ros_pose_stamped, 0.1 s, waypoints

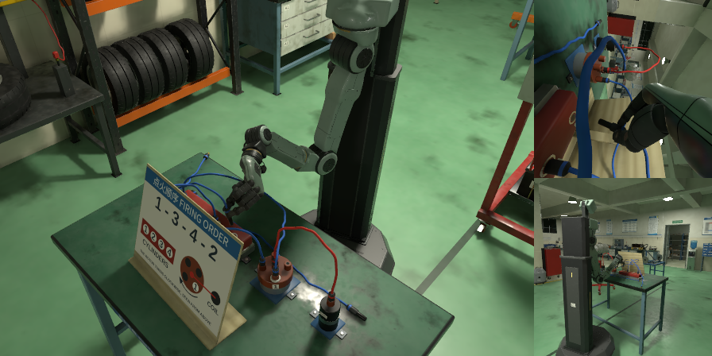R 645 -154 980, 81 -36 -46, 49 85 19, 2, tips 22 41 148, 22 70 150, 8 54 76, -13 52 67. Base. Camera 1470 389 1920, -68 -35 -64, -45 90 -1
pose: {position: {x: 0.6449, y: -0.1538, z: 0.9802}, orientation: {x: 0.268, y: 0.810, z: -0.054, w: 0.518}}
gripper: {position: 0.0020}
thumb: {thumb_x: 0.0217, thumb_y: 0.0408, thumb_z: 0.1483}
index: {index_x: 0.0224, index_y: 0.0697, index_z: 0.1502}
middle: {middle_x: 0.0083, middle_y: 0.0541, middle_z: 0.0757}
ring: {ring_x: -0.0133, ring_y: 0.0520, ring_z: 0.0668}
base: {forward: 0.0000, left: 0.0000, turn_left: 0.000}

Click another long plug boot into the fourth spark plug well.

pose: {position: {x: 0.6417, y: -0.1441, z: 0.9396}, orientation: {x: 0.262, y: 0.803, z: -0.106, w: 0.525}}
gripper: {position: 0.0000}
thumb: {thumb_x: 0.0236, thumb_y: 0.0678, thumb_z: 0.1376}
index: {index_x: 0.0266, index_y: 0.0421, index_z: 0.1381}
middle: {middle_x: 0.0082, middle_y: 0.0540, middle_z: 0.0750}
ring: {ring_x: -0.0133, ring_y: 0.0520, ring_z: 0.0667}
